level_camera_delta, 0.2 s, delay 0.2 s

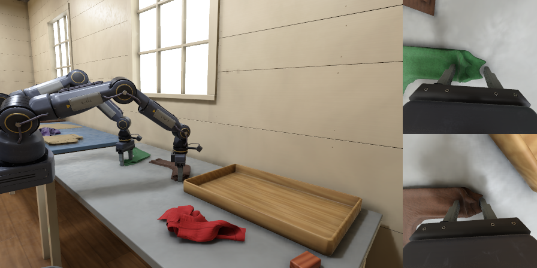R -89 394 1077, 0 100 6, 4 6 -100, 49. L -415 394 1296, 1 100 5, -32 5 -95, 67. Base. Camera 1208, 0 17 99, 100 -3 0

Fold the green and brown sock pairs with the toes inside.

R499503514499500500462 L505503516500500500464 B500500500
